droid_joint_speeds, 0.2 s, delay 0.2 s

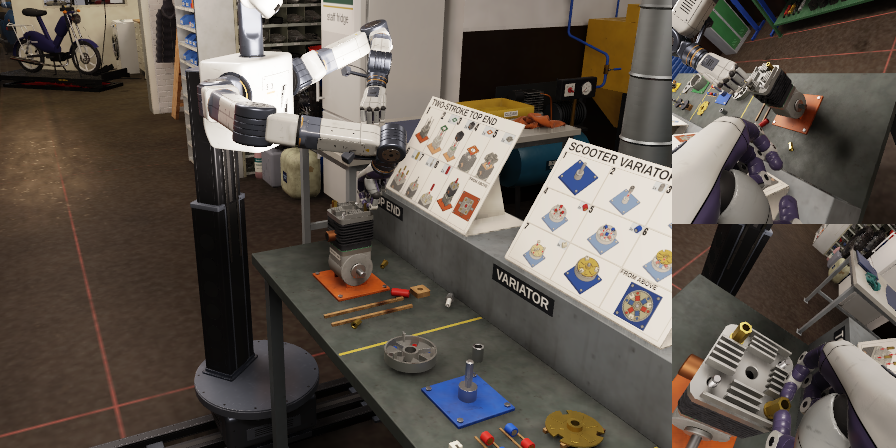R joints 91 44 -99 70 129 -94 -109, 541 -262 215, 0 0 -100, -69 72 0, 2, tips 18 34 105, 20 58 108, 6 44 66, -10 40 59, -21 40 54. L joints 123 54 -115 129 114 -44 -12, 390 93 322, 0 0 -100, -21 98 0, 15, tips 17 -26 106, 17 -68 107, 7 -43 74, -10 -40 66, -22 -40 59. Torso joints 804. Base. Camera 1136 -1717 787, -40 84 -36, 91 42 -1

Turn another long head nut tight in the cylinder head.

[0.25, 0.57, -0.27, 0.92, -0.59, 1.38, 2.09, 1.00, 0.000, 0.000, 0.000, 0.000, 0.000, 0.000, 0.000, 0.005, -0.005, 0.000, 0.004, -0.006, -0.001, 0.001, -0.006, 0.02, 0.01, 0.02, -0.01, 0.04, -0.03, -0.02, 0.85, 0.000, 0.000, 0.000, 0.000, 0.000, 0.000, 0.000, 0.000, 0.000, 0.000, 0.000, 0.000, 0.000, 0.000, 0.000, -0.012, 0.000, 0.000, 0.00]
